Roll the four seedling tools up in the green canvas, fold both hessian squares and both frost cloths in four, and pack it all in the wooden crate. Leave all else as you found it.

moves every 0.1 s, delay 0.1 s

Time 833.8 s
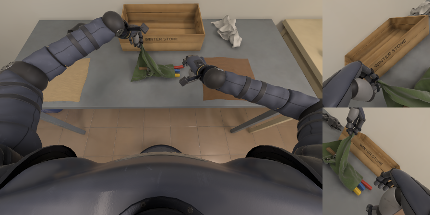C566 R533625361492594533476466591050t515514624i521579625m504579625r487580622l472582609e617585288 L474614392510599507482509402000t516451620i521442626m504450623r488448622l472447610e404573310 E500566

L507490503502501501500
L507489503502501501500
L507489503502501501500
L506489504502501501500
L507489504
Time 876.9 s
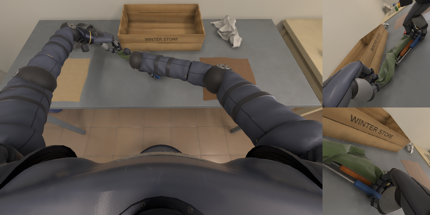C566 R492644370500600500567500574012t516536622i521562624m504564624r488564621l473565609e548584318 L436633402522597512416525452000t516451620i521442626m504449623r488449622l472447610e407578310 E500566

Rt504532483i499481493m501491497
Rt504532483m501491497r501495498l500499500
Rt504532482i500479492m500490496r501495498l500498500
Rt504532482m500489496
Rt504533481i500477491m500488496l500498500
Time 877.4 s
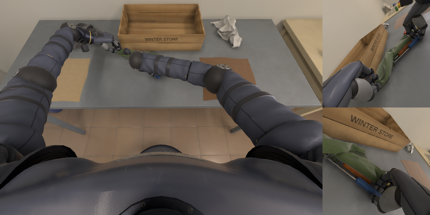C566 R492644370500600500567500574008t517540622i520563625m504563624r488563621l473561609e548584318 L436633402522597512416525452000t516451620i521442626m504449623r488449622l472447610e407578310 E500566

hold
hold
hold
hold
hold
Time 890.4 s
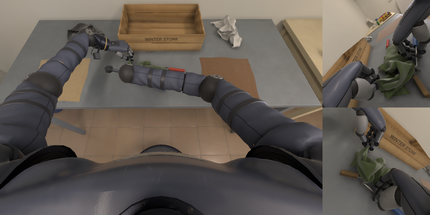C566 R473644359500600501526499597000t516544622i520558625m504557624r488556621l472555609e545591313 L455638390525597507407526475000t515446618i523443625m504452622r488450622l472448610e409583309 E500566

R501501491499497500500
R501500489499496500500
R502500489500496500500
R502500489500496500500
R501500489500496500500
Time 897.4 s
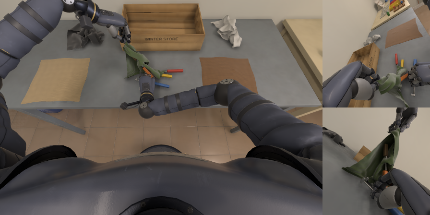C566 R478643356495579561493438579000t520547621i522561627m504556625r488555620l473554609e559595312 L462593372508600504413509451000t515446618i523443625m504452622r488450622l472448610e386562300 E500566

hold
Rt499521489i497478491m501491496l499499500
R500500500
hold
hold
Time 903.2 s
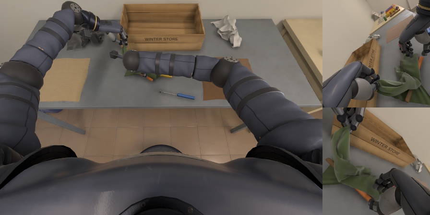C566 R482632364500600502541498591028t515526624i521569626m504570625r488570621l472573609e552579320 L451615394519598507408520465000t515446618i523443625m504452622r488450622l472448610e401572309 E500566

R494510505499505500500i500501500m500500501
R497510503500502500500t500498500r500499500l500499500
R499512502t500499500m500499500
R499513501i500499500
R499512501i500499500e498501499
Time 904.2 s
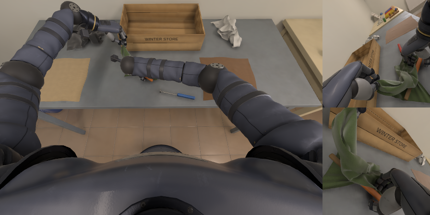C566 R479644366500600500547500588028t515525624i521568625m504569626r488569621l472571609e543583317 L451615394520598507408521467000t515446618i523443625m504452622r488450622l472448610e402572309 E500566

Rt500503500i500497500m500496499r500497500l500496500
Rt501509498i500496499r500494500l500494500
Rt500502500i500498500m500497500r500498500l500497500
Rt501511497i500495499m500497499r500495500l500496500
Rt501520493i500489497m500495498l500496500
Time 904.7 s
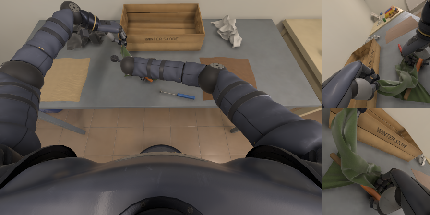C566 R479644366500600500547500588018t516531623i521564625m504565625r488564621l472566609e543583317 L451615394520598507408521467000t515446618i523443625m504452622r488450622l472448610e402572309 E500566

Rt503530487i499483494m500492497r500496500
Rt504531485i499481493m500491497l500498500
Rt504530484i499480492m501490496r500495498l500498500
Rt504530484i499479492m501489496
Rt504531484i499478492l500498500
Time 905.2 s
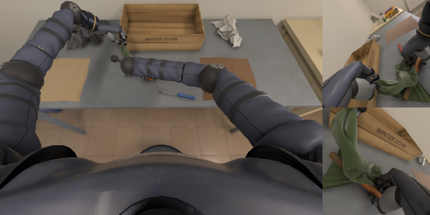C566 R479644366500600500547500588010t516538622i520564625m504564625r488561621l472562609e543583317 L451615394520598507408521467000t515446618i523443625m504452622r488450622l472448610e402572309 E500566

Rm500488496
Ri501476491l500498500
Rt503531484m501488496
Rt503532483l500498500
Ri500475491
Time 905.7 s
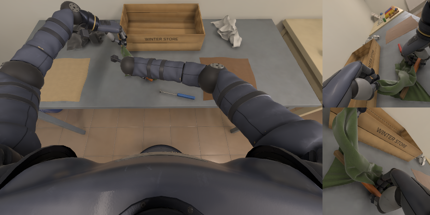C566 R479644366500600500547500588009t518539622i520565626m504562625r488559620l472559609e543583317 L451615394520598507408521467000t515446618i523443625m504452622r488450622l472448610e402572309 E500566

Rm500488495
Ri499474490
Rt503533482m500487495l500499500
hold
Rt503536481m500487495l500499500
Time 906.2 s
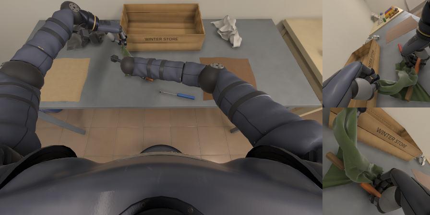C566 R479644366500600500547500588010t517537623i528562626m504562625r488561621l473558609e543583317 L451615394520598507408521467000t515446618i523443625m504452622r488450622l472448610e402572309 E500566

Rm500486495l500499500
Rt504537480i491478491l500499500
Rt505538480i491478491m501486494l500498500
Ri494477490
Ri499475490
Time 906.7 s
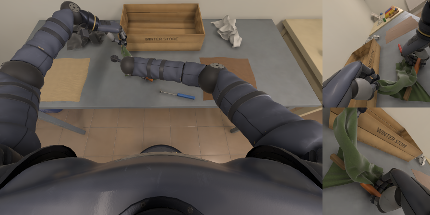C566 R479644366500600500547500588009t517537623i522562626m504561626r488560620l473555609e543583317 L451615394520598507408521467000t515446618i523443625m504452622r488450622l472448610e402572309 E500566

Rm501486494
R502500499500499500500 L501498498
R505500497500497500500t504538479i495475489 L503497495
R507500494500494500500 L506496492500500501500
R509500493500492500500m501485493 L508495490
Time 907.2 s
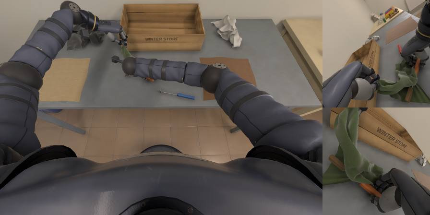C566 R481644365500600500543500590008t517538623i518562626m504561626r488559620l473555609e547583318 L452614392519598507408520467000t515446618i523443625m504452622r488450622l472448610e400573308 E500566

R510500493500492500500 L508494489
R509500493500493500500r500498500 L508493488499500501500
R508500494500493500500 L507493488e491494496
R508501494500493500500t502536480i503473489l500499500 L507493489
R507500495500493500500r500498500 L506492489500500501500
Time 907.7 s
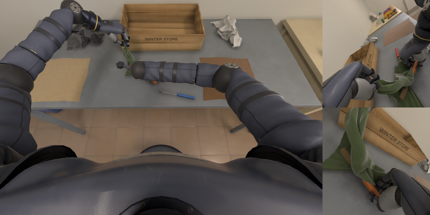C566 R486644362500600500531500595007t519539623i517563626m504560626r488557620l473555609e555583318 L456611387518598506408519466000t515446618i523443625m504452622r488450622l472448610e396571306 E500566

R506500496500494500500t500533483i503475490m500488494 L506492488
R506501496500494500500t499526488i502479492m500490495r500499500 L504492488499501501500
R505501497500494500500 L504492488
R504500497500495500500t499531486i494479492m501488495 L504491488
R504500498500496500500t500532484i498477491r500498500 L504492488500499501500
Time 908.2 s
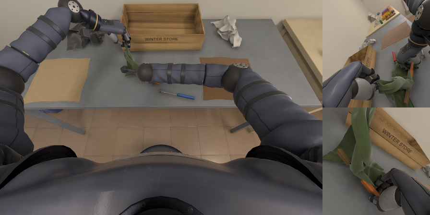C566 R489644360500600500518500598009t520537624i521562626m504560626r488556620l473554609e563583318 L459606380516599505407517467000t515446618i523443625m504452622r488450622l472448610e391569302 E500566

R504500498500496500500 L504492489
R504500498500496500500t499528487i498479492m500489496 L503491489499499501500
R503501499500496500500r501498499 L503491489499498501500
R502501499500497500500r501497499 L502492490
R502500499500498500500 L501493492499499501500
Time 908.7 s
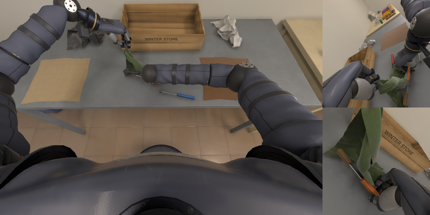C566 R490644359500600500511500599009t520537624i522562627m503560626r488555621l473554609e567583318 L460601374514599505408515464000t515446618i523443625m504452622r488450622l472448610e388567299 E500566

R501500500500498500500l500499500 L501494494
L501497496
hold
hold
hold
hold
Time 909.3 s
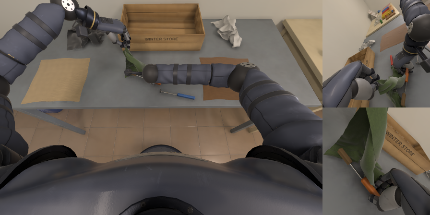C566 R491644359500600500509500600009t520537624i522562627m503559626r488555621l473553609e567582318 L460600372513599505408514464000t515446618i523443625m504452622r488450622l472448610e387566299 E500566

hold
hold
hold
hold
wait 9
R504500498500498500500e506496501
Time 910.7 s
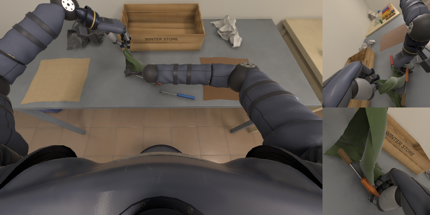C566 R491644359500600500509500600009t520537624i522562627m503559626r488555621l473553609e567582318 L460600372513599504408514464000t515446618i523443625m504452622r488450622l472448610e387566299 E500566

R508500497500496500500
R512500495500495500500
R514500494500494501500
R515499494500493501500
R515499494500493500500
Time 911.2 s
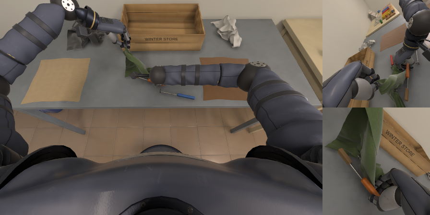C566 R496644357500600501500499600009t520537624i522562627m503559626r488555621l473553609e574581318 L460600372513599504408514464000t515446618i523443625m504452622r488450622l472448610e387567299 E500566

R513499494500493500500
R512500495499494500500
R510500496499496500500
R507500497500497500500
hold
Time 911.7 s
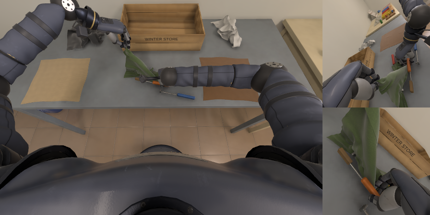C566 R503643354499600500490500599009t520537624i522562627m503559626r488555621l473553609e584579316 L460600372513599504408514464000t515446618i523443625m504452622r488450622l472448610e387567299 E500566

hold
hold
hold
hold
hold
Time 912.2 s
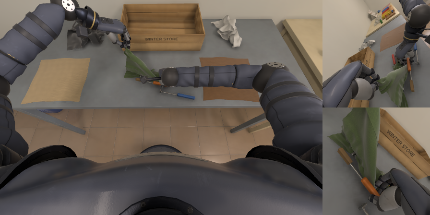C566 R503643354500600500489500599009t520537624i522562627m503559626r488555621l473553609e585579315 L460600372513599504408514464000t515446618i523443625m504452622r488450622l472448610e387567299 E500566

hold
hold
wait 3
Rt499531485i498477491m502489495
hold
hold
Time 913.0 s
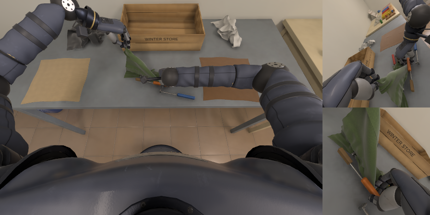C566 R503643354500600500489500599009t520537624i522562627m503559626r488555621l473553609e585579315 L460600372513599504408514464000t515446618i523443625m504452622r488450622l472448610e387567299 E500566

hold
hold
hold
hold
hold
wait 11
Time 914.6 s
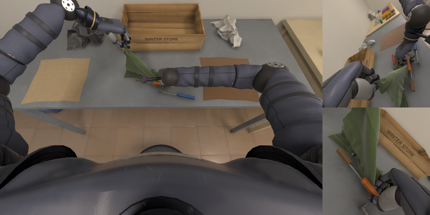C566 R503643354500600500489500599009t520537624i523562626m505560626r488555621l473553609e585579315 L460600372513599504408514464000t515446618i523443625m504452622r488450622l472448610e387567299 E500566

hold
hold
hold
hold
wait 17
Ri497478492
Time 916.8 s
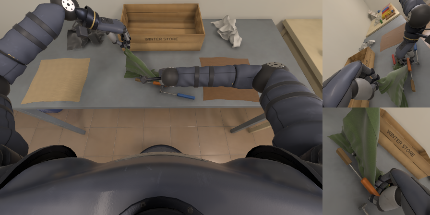C566 R503643354500600500489500599009t520537624i523562626m505560626r488555621l473553609e585579315 L460600372513599504408514464000t515446618i523443625m504452622r488450622l472448610e387567299 E500566

Rt499528487i497480492m500490495r500499499l500501500
Rt497516494i498488496m500495497r500502500l499505500
Rt495501499i499496498m499500499r499505501l500508500
Rt495496500i499499499m500502499r499506501
Rt496496500l500506500
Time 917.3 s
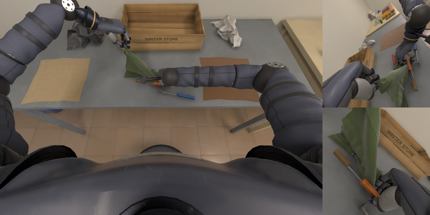C566 R503643354500600500489500599013t516534624i521562626m504561626r487560622l473560609e585579315 L460600372513599504408514464000t515446618i523443625m504452622r488450622l472448610e387567299 E500566

Rr500502500
Rt498493500i500505499m500505500r500506500l500507500 L500499501
Rt499493500i500506499m499506500 L499500502
Rt500493500i500508499m500506500r500506500l500507500 L498500504
Rt501497500i500504500r500504500 L498500505
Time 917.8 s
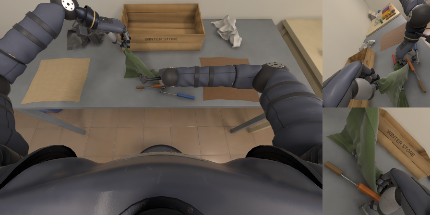C566 R503643354500600500489500599028t514525624i521568625m504568625r487567622l473569609e585579315 L460600373513599504408514464000t515446618i523443625m504452622r488450622l472448610e387567299 E500566

Rt501500500 L497499505
Ri500500501 L495499506
L492500509
L488500513
L484499515
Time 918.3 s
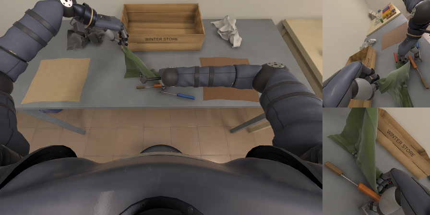C566 R503643354500600500489500599029t515525624i521570626m504569625r487570622l473572609e585579315 L456600378513599504408514464000t515446618i523443625m504452622r488450622l472448610e389567301 E500566

L482500515
L484500514
L487500511
L492499507501499501500
hold
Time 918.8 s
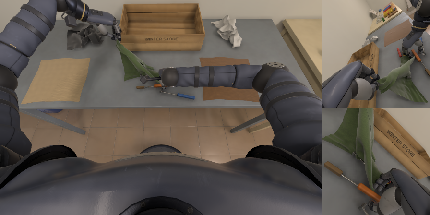C566 R503643354500600500489500599029t515525624i521570626m504569625r487570622l473572609e585579315 L448600384513599504408514464000t515446618i523443625m504452622r488450622l472448610e391566303 E500566

L499500500500500500500
hold
hold
hold
hold
R500496500502500500500t500499500i500501500m500501500r500501500l500501500
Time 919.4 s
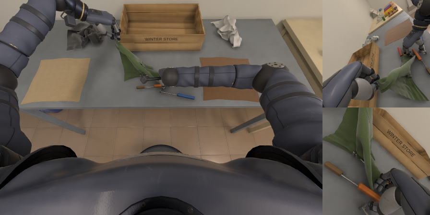C566 R503643354500600500489500599029t515525624i521570626m504569625r487570622l473572609e585579315 L448600384513599505408514463000t515446618i523443625m504452622r488450622l472448610e391566303 E500566

R500492500504501500500t500497500i500503500m500503500r500503500l500503500e501495502
R500488499506501501500
R499485500508501501500t500496500i500503500m500503500r500503500l500503500
R499485500507501500500m500502500
R499487499506501500500i500502500m500502500r500502500l500502500
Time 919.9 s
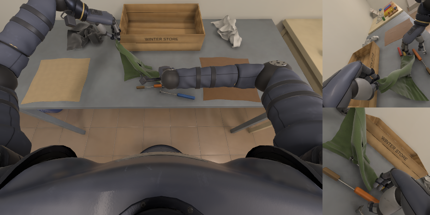C566 R503637354499599512490488599037t515520624i521573626m504573625r487574622l473576609e586578316 L448600384513599505408514463000t515446618i523443625m504452622r488450622l472448610e391566303 E500566

R499490500505501501500i500501500
R499494500504501501500
R500497500
hold
hold
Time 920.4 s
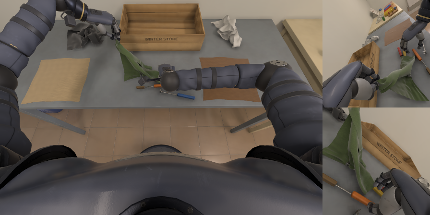C566 R502634354498598517492482598039t515520624i521574626m504574625r487575622l473577609e586578316 L448600384513599505408514463000t515446618i523443625m504452622r488450622l472448610e391566303 E500566

hold
R501499501 L502496500
R502498503499501500500i500499500m500499500r500499500l500499500 L503493502500499500500
R504498505498502500500 L505489503500498500500e501493503
R505497506498502500500t501501500m500501500r500498500l500498500 L506487504500498500500e501491503
R505496506498502500500t501506499i500497499m500499500l500499500 L506486504500498500500
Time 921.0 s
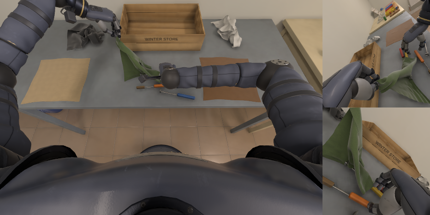C566 R504633356498599516494484599038t515520624i521574626m504573625r487574622l473576609e586577316 L450596385513599505409514462000t515446618i523443625m504452622r488450622l472448610e391564304 E500566

R504497506498502499500t500501500i500499500m500501500l500499500 L506486503500497500500
R505497507498502499500t500505500i500497500m500498500 L506486503500497500500
R504497507498502500500t500499500i500499500m500498500r500499500l500499500 L506486504500498500500
R505497507t500506499i500497499l500499500 L506486504500498500500
R505497506499502500500t500499500i501500500m500501500r500499500l500498500 L506486503500498500500
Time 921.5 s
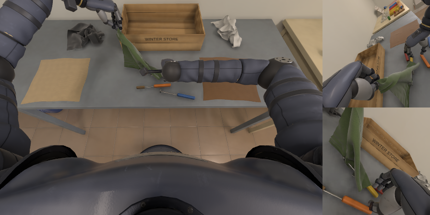C566 R506631360500599512497488599031t515525624i521570625m504572625r487572622l473574609e587575316 L453588388513599506411514457000t515446618i523443625m504452622r488450622l472448610e393560307 E500566

R504497505498502500500i500501500m500499500 L506487503500498500500
R503497504498502500500m499500500r500499500e500494502 L505489503500498500500
R503498504t500504500i500499500m500499500 L503492502500498500500
R502499503499501500500t500499500i500501500m500501500 L502494502
Rt500506499i500498500m500498500 L501496501
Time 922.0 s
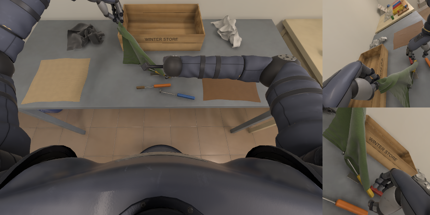C566 R508630362500600509501491600030t515526624i521570625m504572625r487571622l473573609e587573317 L455583389512599506412514454000t515446618i523443625m504452622r488450622l472448610e395558309 E500566

Rt500498500i500500501m500499500
R500499500
Rt500496501 L500500499
hold
Ri500500499
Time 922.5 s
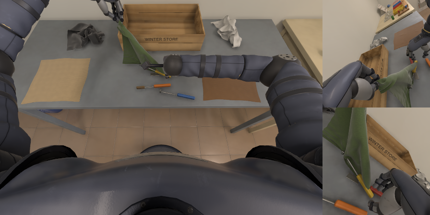C566 R508630362500600509501491600032t515523624i521570626m504570625r487571622l473573609e587573317 L456583389512599506412514454000t515446618i523443625m504452622r488450622l472448610e395558309 E500566

hold
L500500500
hold
hold
hold
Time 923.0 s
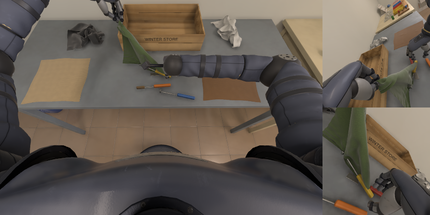C566 R508630362500600509501491600032t515523625i521570625m504570625r487571622l473573609e587573317 L455583389512599506412514454000t515446618i523443625m504452622r488450622l472448610e395558309 E500566

hold
hold
hold
hold
R496499500504500501500t500501499i500501500
R491499499508500502500r500499500l500499500
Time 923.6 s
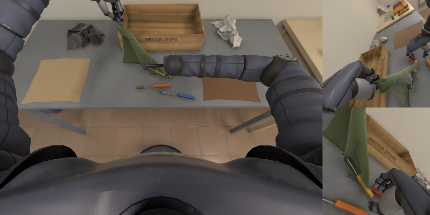C566 R508630362500600509501491600032t515523625i521570625m504570625r487571622l473573609e587573317 L456583389512599506412514454000t515446618i523443625m504452622r488450622l472448610e395558309 E500566

R487499499512501503500t500506499i500498500m500499500
R485498500515501504500t500501500m500498500r500499500l500499500
R483498499516501505500t501508498i500496499m500497499
R482499499517501505500t500499500i500499500m500499500r500499500l500499500e487513499
R482500501517501505500t500504500i500498500m500499500e485512500
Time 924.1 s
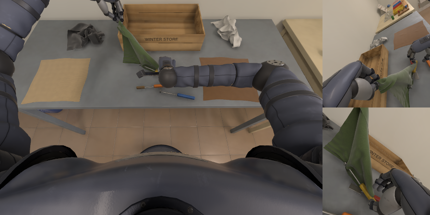C566 R500629363493593535504465594023t516529623i521568624m504568624r487570622l473572609e582580316 L456583389512599506412514454000t515446618i523443625m504452622r488450622l472448610e395558309 E500566

R483500502516501505500t499497502i500500501r500498500l500498500e484514498
R483500502516501505500t500505499i500497500m500498500r500499500e483514497
R483501503515501504500t500498500i500501500m500501500e482512498
R487501504512501503500t500497500i500501500m500500501
R490501506508501503500
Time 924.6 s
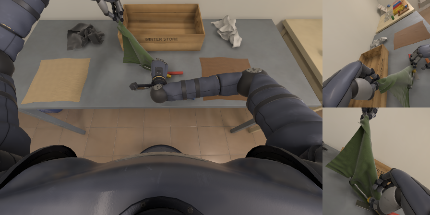C566 R490628366486578561510440579022t515529623i521567625m504568625r487568622l473570609e572587315 L456582389512599506412514454000t515446618i523443625m504452622r488450622l472448610e395558309 E500566

R493501507504500502500t500498501
R496502508
R498505508
R498508509
R498510509
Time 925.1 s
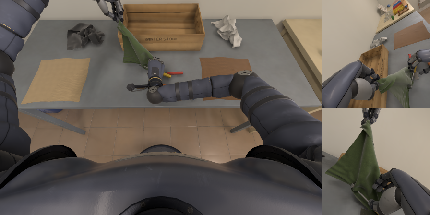C566 R487629370485574565511436576026t515526625i521568625m504567626r487568622l473570609e570588315 L456582389512599506412514454000t515446618i523443625m504452622r488450622l472448610e395557309 E500566

R498512509
R498513509
R499512508e493501500
R500509506
R500506504
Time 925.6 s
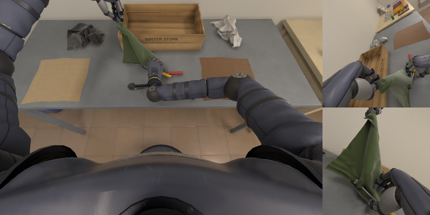C566 R486637375485574565511436576026t515526625i521568625m504567626r487568622l473570609e566590314 L456583389512599506412514454000t515446618i523443625m504452622r488450622l472448610e395558309 E500566

R499504502
hold
hold
hold
hold
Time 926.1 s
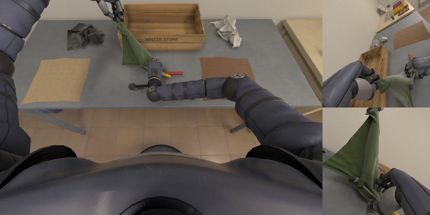C566 R486638376485574565511436576026t515526625i521568625m504567626r487568622l473570609e565590314 L456583389512599506412514454000t515446618i523443625m504452622r488450622l472448610e395558309 E500566

hold
R501499500
hold
R500499500
hold
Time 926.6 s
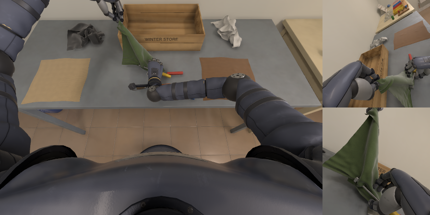C566 R486638376485574565511436576026t515526625i521568625m504567626r487568622l473570609e566590314 L456583389512599506412514454000t515446618i523443625m504452622r488450622l472448610e395558309 E500566

hold
hold
hold
hold
hold
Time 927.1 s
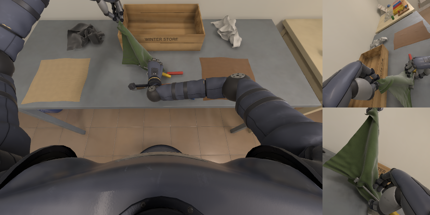C566 R486638376485574565511436576026t515526625i521568625m504567626r487568622l473570609e566590314 L456583389512599506412514454000t515446618i523443625m504452622r488450622l472448610e395558309 E500566

hold
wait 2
Rt500503500i500497500m500497500r500497500l500497500
Rt500506499i500498500m500498499r500494500l500494500
Rt500502500m500498500r500498500l500498500
Rt500506498i500497499m500497499r500495500l500495500
